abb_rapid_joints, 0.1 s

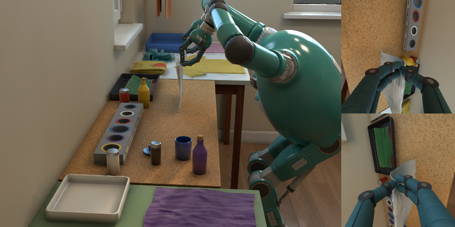R joints 145 45 -68 112 89 -100 -86, 464 22 224, 53 3 -85, -85 -6 -53, 0, tips 0 -10 144, 12 2 146, -12 3 145. L joints 139 93 -64 134 -82 96 78, 449 229 223, 53 4 -85, 84 7 53, 0, tips 0 11 144, 12 -1 145, -12 -2 146. Torso joints 317. Base. Camera 259 1877 663, 14 -92 -37, -99 -15 0
T_ROB_R: MoveAbsJ [145.5,45.2,-68.4,111.9,89.4,-99.6,-85.7], vmax, fine, tool0;
T_ROB_R: g_MoveTo 0.0;
T_ROB_R: Set_thumb [0.0,-9.6,144.2];
T_ROB_R: Set_index [11.5,2.0,145.6];
T_ROB_R: Set_middle [-11.5,3.2,145.3];
T_ROB_L: MoveAbsJ [139.1,92.5,-64.4,133.5,-82.2,95.8,77.5], vmax, fine, tool0;
T_ROB_L: g_MoveTo 0.0;
T_ROB_L: Set_thumb [0.0,10.7,144.4];
T_ROB_L: Set_index [11.5,-1.3,145.5];
T_ROB_L: Set_middle [-11.5,-1.8,145.6];
Set_torso [316.5];
Set_base [0.0,0.0,0.0];

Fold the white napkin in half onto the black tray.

T_ROB_R: MoveAbsJ [146.5,48.9,-67.6,114.1,87.6,-100.1,-87.4], vmax, fine, tool0;
T_ROB_R: g_MoveTo 0.1;
T_ROB_R: Set_thumb [0.0,0.7,139.5];
T_ROB_R: Set_index [11.5,-6.1,141.6];
T_ROB_R: Set_middle [-11.5,-3.6,142.4];
T_ROB_L: MoveAbsJ [141.5,88.4,-63.6,132.5,-84.7,97.8,80.4], vmax, fine, tool0;
T_ROB_L: g_MoveTo 0.1;
T_ROB_L: Set_thumb [0.0,0.3,139.2];
T_ROB_L: Set_index [11.5,6.3,141.8];
T_ROB_L: Set_middle [-11.5,6.9,141.7];
